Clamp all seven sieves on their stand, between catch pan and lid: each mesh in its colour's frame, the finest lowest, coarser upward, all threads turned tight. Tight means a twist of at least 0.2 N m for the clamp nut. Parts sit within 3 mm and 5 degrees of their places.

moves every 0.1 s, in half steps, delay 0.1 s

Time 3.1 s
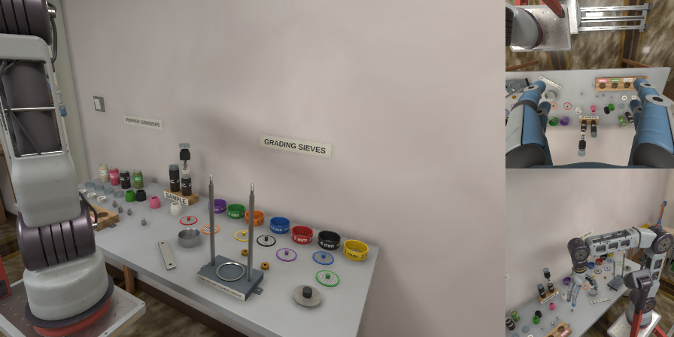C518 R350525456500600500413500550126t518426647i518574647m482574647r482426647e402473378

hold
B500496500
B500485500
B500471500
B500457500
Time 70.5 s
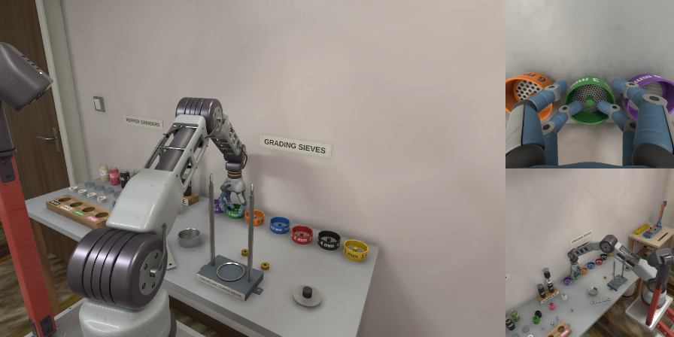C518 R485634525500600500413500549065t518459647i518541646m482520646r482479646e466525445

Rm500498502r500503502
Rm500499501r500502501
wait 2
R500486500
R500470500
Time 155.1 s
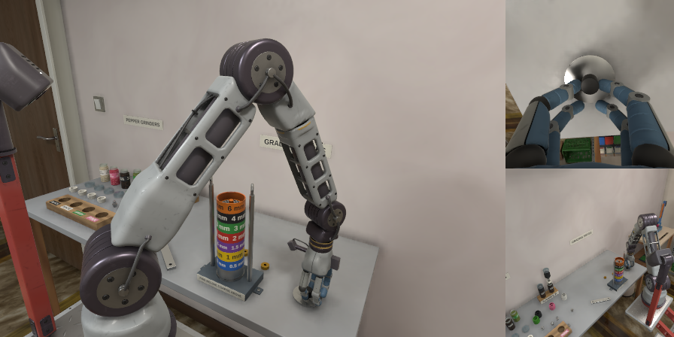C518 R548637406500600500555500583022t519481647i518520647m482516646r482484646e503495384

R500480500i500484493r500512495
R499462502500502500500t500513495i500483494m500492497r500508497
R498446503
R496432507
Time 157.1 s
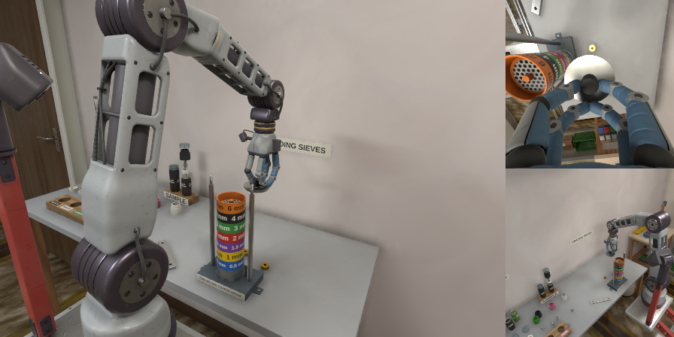C518 R509569444501600500562500578020t519482646i518518647m482506643r482494643e457475373

R462484457
R461492436
R459496423500500500500
R459498423
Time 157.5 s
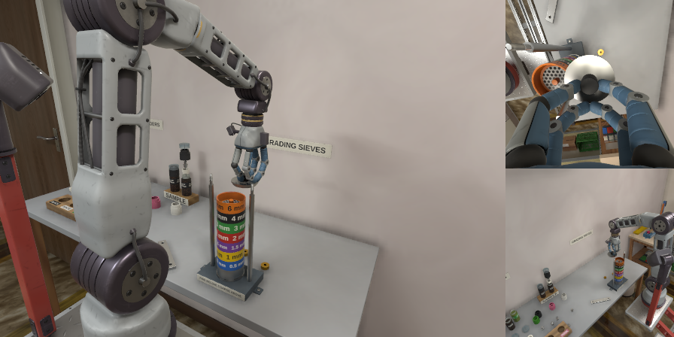C518 R500565437500600500563500578020t519482646i518518647m482506643r482494643e450473363

R469500438
R478500457
R489500480
hold
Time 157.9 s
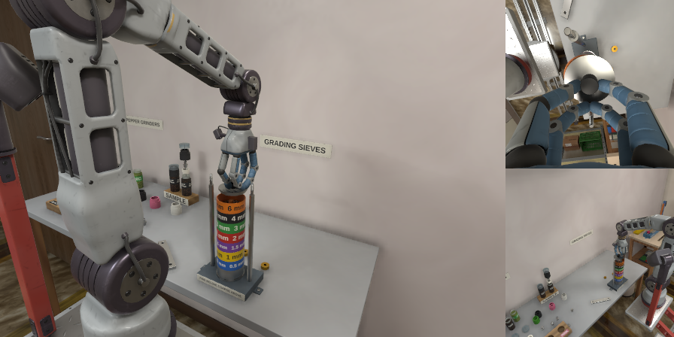C518 R493565424500600500563500578020t519482646i518518647m482506643r482494643e441473351

hold
hold
hold
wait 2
R500510500
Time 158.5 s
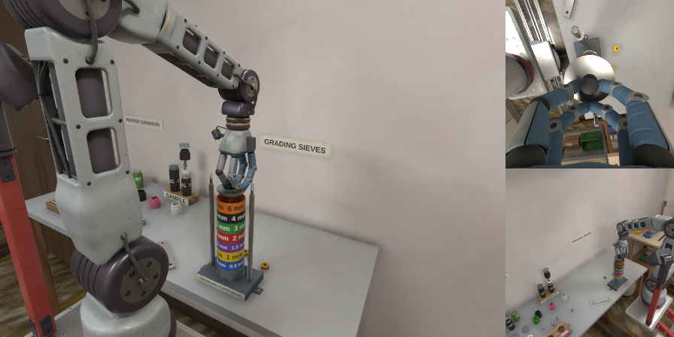C518 R493565423500600500563500578020t519482646i518518647m482506643r482494643e441473350

R498520499
R498522499
R498518499
R500516500
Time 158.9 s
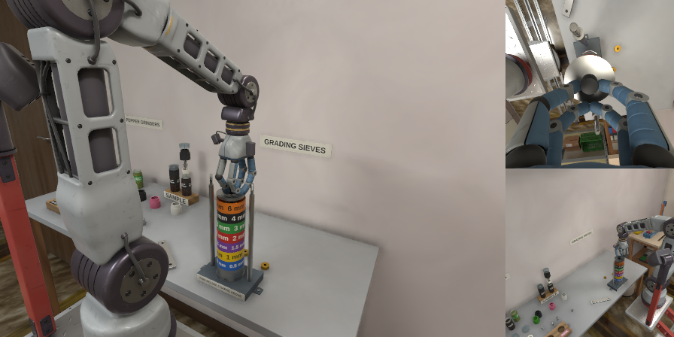C518 R493569423500600500563500578020t519482646i518518647m482506643r482494643e441473351

R500514500
R500508500
hold
hold
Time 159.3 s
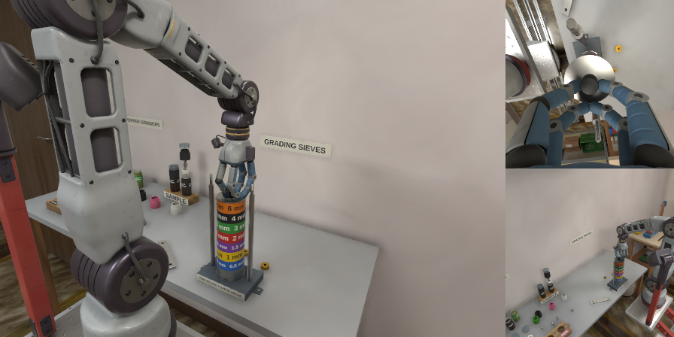C518 R493571423500600500563500578021t519481647i518519647m482506643r482493643e442473352

Rt500506498i500491497m500497499r500503499
Rt500501500i500499500m500499500r500501500
Rt500499500i500501500m500501500r500499500
R500498500
R500486500t500499500i500501500m500501500r500499500
R502470501t500499500m500501500r500499500
R505466507t500495499i500504499m500505500r500495500
R511474518t500492500i500507500m500515502r500485502
